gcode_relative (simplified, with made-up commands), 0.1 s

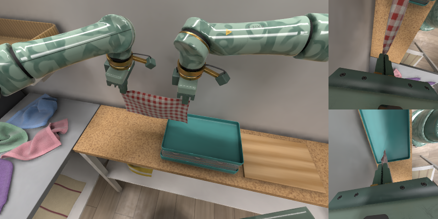R 462 -131 254, 11 -3 -99, -93 36 -12, 2. L 543 71 254, 17 13 -98, -93 36 -12, 2. Base. Head -8 50. Camera 126 -12 622, 64 -9 -77, -15 -99 0

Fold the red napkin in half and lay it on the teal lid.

T1 G91 G1 X-3.0 Y-20.8 Z-2.2 A-0.4 B-1.1 C0.3 S3.9
T2 G91 G1 X-3.8 Y-20.8 Z-2.3 A-0.3 B-1.0 C0.3 S3.4
